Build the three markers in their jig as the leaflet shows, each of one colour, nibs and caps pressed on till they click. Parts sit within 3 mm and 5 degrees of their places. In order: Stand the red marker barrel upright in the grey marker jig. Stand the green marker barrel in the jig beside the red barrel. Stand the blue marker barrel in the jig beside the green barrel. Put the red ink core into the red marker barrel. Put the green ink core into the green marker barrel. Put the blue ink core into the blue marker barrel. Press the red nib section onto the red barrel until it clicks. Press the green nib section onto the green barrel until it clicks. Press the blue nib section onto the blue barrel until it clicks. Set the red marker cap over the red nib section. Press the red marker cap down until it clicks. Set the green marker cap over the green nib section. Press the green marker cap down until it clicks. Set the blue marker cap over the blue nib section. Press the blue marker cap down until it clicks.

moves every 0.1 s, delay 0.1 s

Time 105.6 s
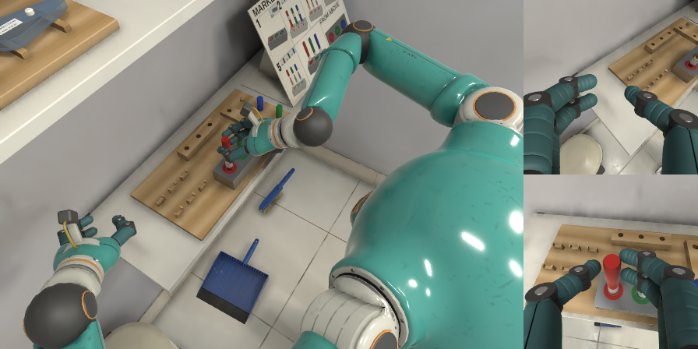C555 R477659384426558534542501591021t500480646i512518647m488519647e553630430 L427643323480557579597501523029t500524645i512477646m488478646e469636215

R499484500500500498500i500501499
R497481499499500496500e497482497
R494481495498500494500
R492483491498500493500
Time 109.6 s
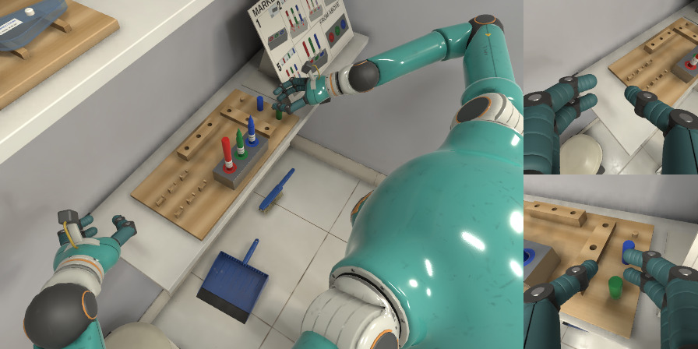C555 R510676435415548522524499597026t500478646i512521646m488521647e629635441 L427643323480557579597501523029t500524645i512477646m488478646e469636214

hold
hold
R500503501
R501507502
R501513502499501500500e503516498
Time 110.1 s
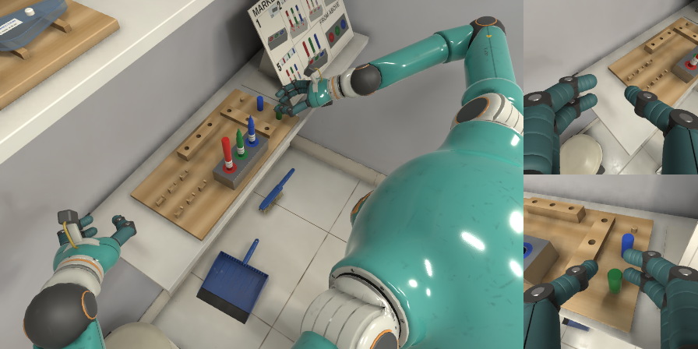C555 R511678435415549522525499597026t500478646i512521646m488521647e631636441 L427643323480557579597501523029t500524645i512477646m488478646e469636214

R501517501t500505500i500497501m500495500e505523497
R501516501t500506500i500496501m500494500e503519497
R500510501t500506499i500495500e502512498
R500505500t500506500i500494500m500494500e501508498
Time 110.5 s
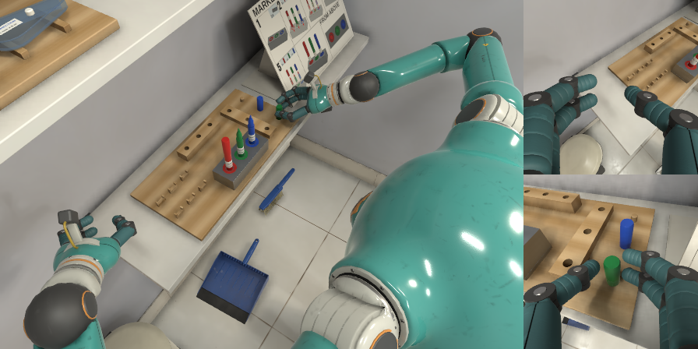C555 R511684436416549522525500597021t500481646i512520647m488518647e632644440 L427643323480557579597501523029t500524645i512477646m488478646e469636215

Rt500506500i500494500m500494500e501503499
Rt500501500i500494500m500499500
Rt500503499i500498499m500497499
R500500500t500506497i500496498m500495498
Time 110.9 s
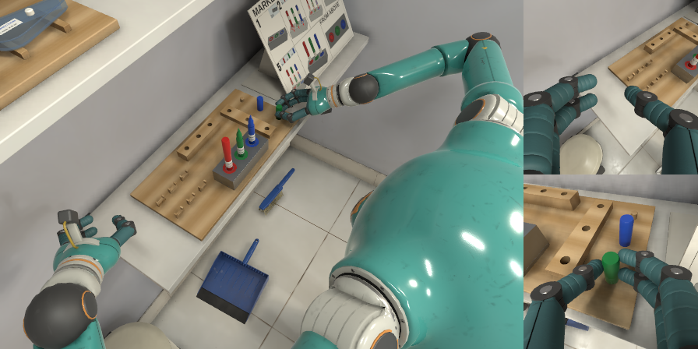C555 R511685436416549522525500597014t500484647i512515648m488515648e632646439 L427643323480557579597501523029t500524645i512477646m488478646e469636215

R500496500t500507497m500495498
R500491500t500508497i500495498m500494498e501499500
R500485500e502498500
R499481500i500494498
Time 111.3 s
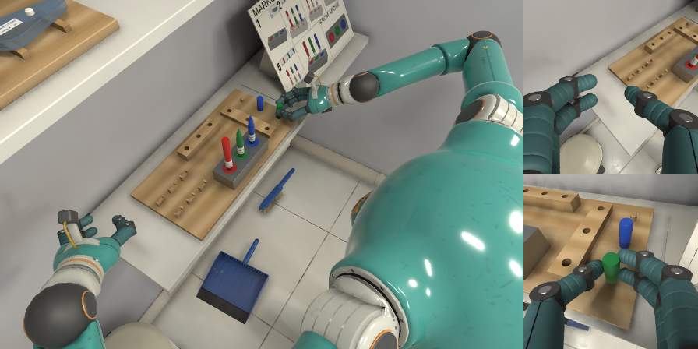C555 R511683436416549522525500597013t500485646i512515647m488514647e632645439 L427643323480557579597501523029t500524645i512477646m488478646e469636215

R495473501500501500500
R490467499500503500500
R484462492500505500500
R478460483500507499500
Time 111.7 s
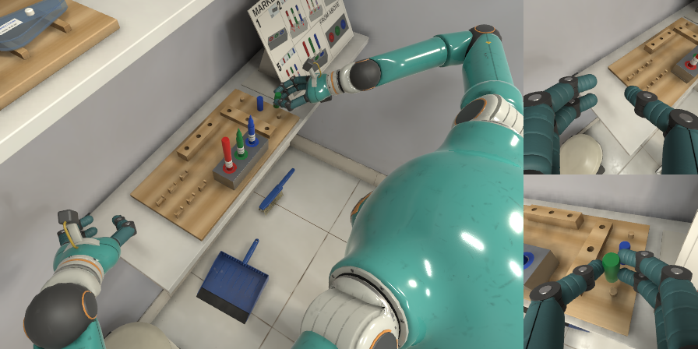C555 R509672436416549524527500596012t500485646i512515647m488514647e630641441 L427643323480557579597501523029t500524645i512477646m488478646e469636215

R474462475500509499500e441507509
R472466468500509499500e430504506
R476471462500510499500e424499500
R480477458501511499500e420496492
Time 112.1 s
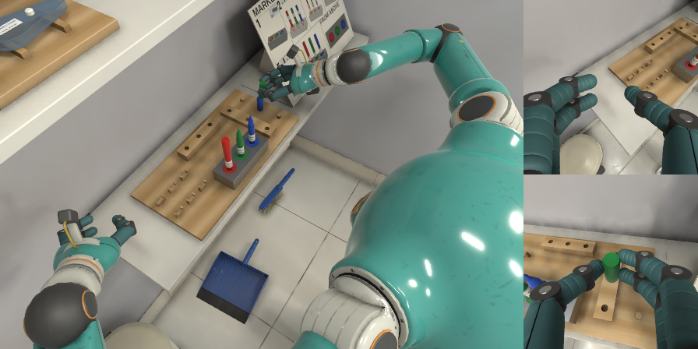C555 R498656426420550533539501592012t500485646i512515647m488514647e606643445 L427643323480557579597501523029t500524645i512477646m488478646e469636215

R480481456501510499500
R479486457500509499500e426487477
R480493459500508500500e438477475
R482498463501506500500e451473476
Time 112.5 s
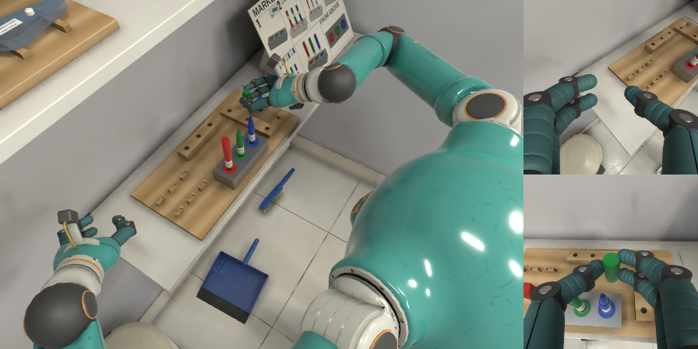C555 R488647408426551545552501585012t500485646i512515647m488514647e572640440 L427643323480558579597501523029t500524645i512477646m488478646e469636215

R486502474e468477481
R491505485500502500500e483483490
R496504494e493491496
hold
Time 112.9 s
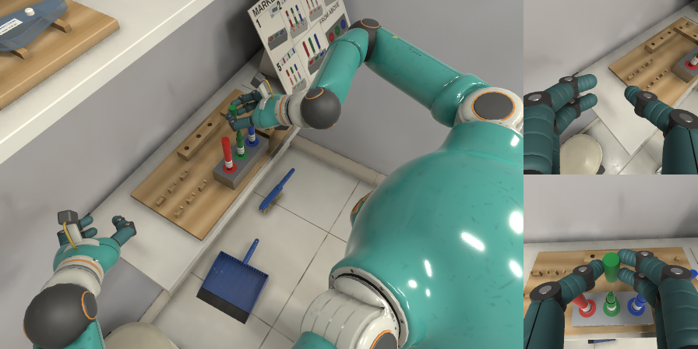C555 R482648396429550550557500582012t500485646i512515647m488514647e556630432 L427643323480558579597501523029t500524645i512477646m488478646e469636215

hold
hold
R502500499499500498500
R505501498497500495500e502491502
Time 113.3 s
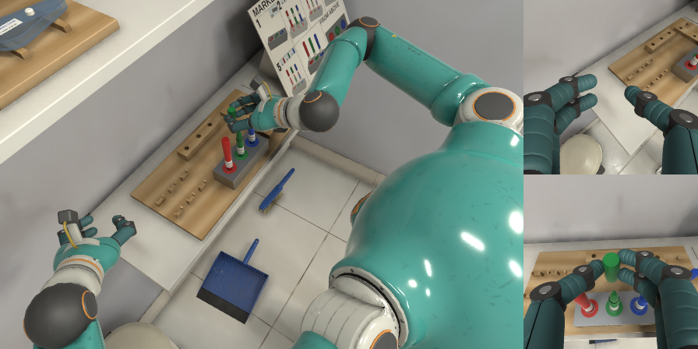C555 R481648395429550550558500582012t500485646i512515647m488514647e556629432 L427643323480557579597501523029t500524645i512477646m488478646e469636215

R506503498496500494500e503488502
R506505498497500494500e503490503
R504508498498500496500e501494501
R501511499e501496501
